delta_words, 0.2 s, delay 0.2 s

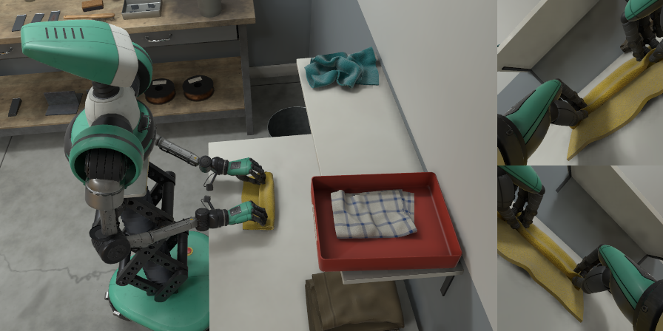R -36 1432 1035, 67 73 8, 70 -67 23, 5, tips 16 36 125, 21 56 127, 4 55 126, -12 48 122, -28 50 109. L -36 1433 1207, 68 73 -2, -72 68 14, 2, tips 16 -38 125, 21 -56 127, 4 -55 127, -13 -49 122, -28 -50 110. Base. Camera 2241, -4 74 67, 100 6 0

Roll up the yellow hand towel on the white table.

R left 4 away 1 tipnear 1 cw 1 tipleft 9 open 31t499485500i501518498m500519499r501520499l499521501 L left 4 near 1 ccw 1 tipleft 9 open 34t499517499i500482497m500481498r501480499l500477500 B500500500
